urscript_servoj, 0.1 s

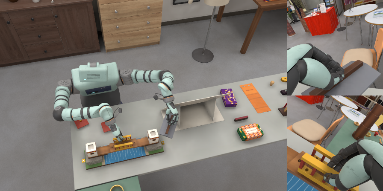R joints 130 37 -69 83 96 -91 112, 657 89 153, 6 33 -94, 100 -2 6, 8, tips 13 29 103, 19 49 105, 4 49 105. L joints 131 85 -66 77 -128 94 -142, 703 362 290, 35 -36 -87, -81 -58 -9, 0, tips 16 -40 101, 19 -49 107, 3 -56 108. Torso joints 42. Base. Camera 1390 35 1445, -61 16 -78, 25 97 0
servoj([2.2685, 0.6445, -1.2094, 1.4420, 1.6769, -1.5819, 1.9503]) # right
rq_move(230) # right
set_thumb([0.013, 0.029, 0.103]) # right
set_index([0.019, 0.049, 0.105]) # right
set_middle([0.004, 0.049, 0.105]) # right
servoj([2.2851, 1.4885, -1.1484, 1.3439, -2.2361, 1.6422, -2.4723]) # left
rq_move(255) # left
set_thumb([0.016, -0.040, 0.101]) # left
set_index([0.019, -0.049, 0.107]) # left
set_middle([0.003, -0.056, 0.108]) # left
set_torso([0.042])
set_base([0.000, 0.000, 0.0000])

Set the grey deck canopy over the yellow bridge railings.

servoj([2.2575, 0.6470, -1.2123, 1.4530, 1.6651, -1.5747, 1.9548]) # right
rq_move(255) # right
set_thumb([0.015, 0.045, 0.097]) # right
set_index([0.018, 0.041, 0.102]) # right
set_middle([0.003, 0.043, 0.101]) # right
set_thumb([0.016, -0.046, 0.099]) # left
set_index([0.018, -0.047, 0.106]) # left
set_middle([0.004, -0.050, 0.106]) # left
